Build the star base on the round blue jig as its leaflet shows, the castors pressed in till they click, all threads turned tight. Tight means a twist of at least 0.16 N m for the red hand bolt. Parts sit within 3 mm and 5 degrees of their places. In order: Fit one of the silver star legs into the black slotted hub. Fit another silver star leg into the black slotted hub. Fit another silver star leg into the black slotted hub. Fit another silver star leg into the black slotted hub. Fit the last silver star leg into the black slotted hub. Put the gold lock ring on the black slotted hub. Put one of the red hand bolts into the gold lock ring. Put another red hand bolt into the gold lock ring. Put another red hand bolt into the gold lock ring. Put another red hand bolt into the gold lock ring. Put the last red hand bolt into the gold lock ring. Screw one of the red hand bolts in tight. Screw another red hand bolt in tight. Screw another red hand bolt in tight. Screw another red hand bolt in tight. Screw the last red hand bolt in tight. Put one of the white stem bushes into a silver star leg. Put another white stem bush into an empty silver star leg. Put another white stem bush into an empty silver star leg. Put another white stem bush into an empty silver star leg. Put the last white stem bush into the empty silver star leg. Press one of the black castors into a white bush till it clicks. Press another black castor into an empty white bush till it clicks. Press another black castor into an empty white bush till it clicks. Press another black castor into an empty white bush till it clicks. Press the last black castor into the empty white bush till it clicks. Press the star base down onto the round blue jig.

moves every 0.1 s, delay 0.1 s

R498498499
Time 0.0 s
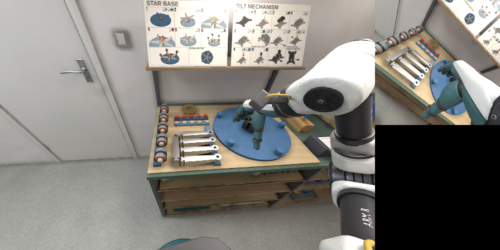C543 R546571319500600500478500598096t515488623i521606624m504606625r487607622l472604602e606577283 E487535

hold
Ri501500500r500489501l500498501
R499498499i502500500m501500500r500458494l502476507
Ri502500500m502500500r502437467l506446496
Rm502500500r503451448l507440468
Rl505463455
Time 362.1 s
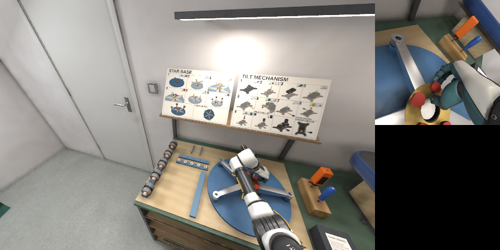C536 R601677360499600499600501499029t515524624i524569625m506569625r490540566l478540559e564627280 E487535

R500499499501453500500l501499501
R500497499501454500500
R500497499501470500500
R499498499501488500500
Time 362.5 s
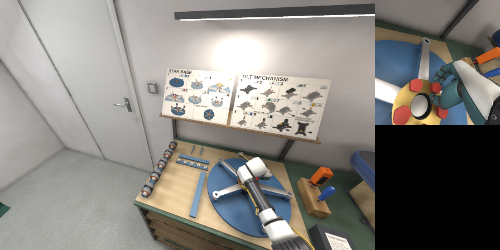C536 R601677360500600500583500556029t515524624i524569625m506569625r490540566l479539560e574629266 E487535

hold
Rt500503500i500497500m500495500
R499498500
Rt500503500i500497500m500495500
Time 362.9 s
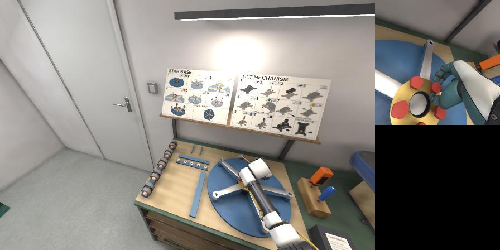C536 R601677360500600500580500560026t515526624i524567625m506567625r490540566l479539560e577629263 E487535

Rt500503501i500497501m501500500
Rt500498501i500497501m500501500
Rt500498500i500495500
Rt501509498i499496499m500495499
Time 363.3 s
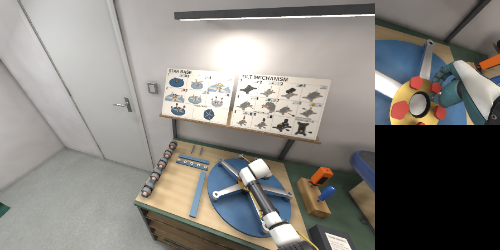C536 R601677360500600500580500560025t515526625i524564626m506566626r490540566l479539560e577629263 E487535

Rt502522493i498490496m500489496r500500497l500500498
Rt503527491i498488495m499487495
Rt503529489i498486495m499486494r500500497l501500497
R499498500500503500500r500500497
R500498500499517500500r500500497l501501497
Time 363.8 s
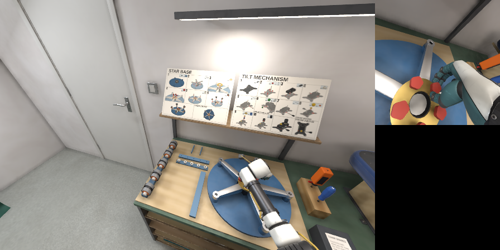C536 R601677360500600500580500560019t516529624i524563625m506564625r490540563l479539557e577629263 E487535

R500498500499534500500r500500497
R499498499500544500500t504530488i497486495m499485493r500500497l500500498
R499498498500546499500t508533486i497486495m499482492r500501497l500500498
R500498498499545500500t511536483i497484493m499480490l500500498
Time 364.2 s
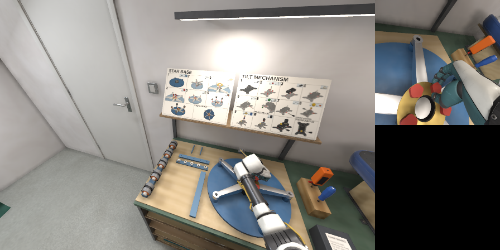C536 R601677360499600500597501525018t509530623i524561625m506565625r490540560l479540554e569629272 E487535

R500498497499542500500t515537482i497484493m499478489r500501498l500501498
R499497496499528500500t519536483
R499497496499512500500t522536483i496487495r499501499l500501499
hold
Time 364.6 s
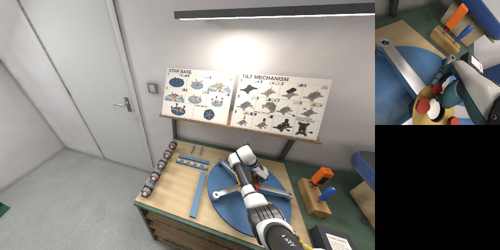C536 R601677360500600500596500472014t503533622i525558624m505565625r491541557l479540552e561623286 E487535

Rt523536482r500501499l500501499
hold
R499497496t513519494i497493497m501488495
Rt499500500i500499500m500499500r500500501l500499501
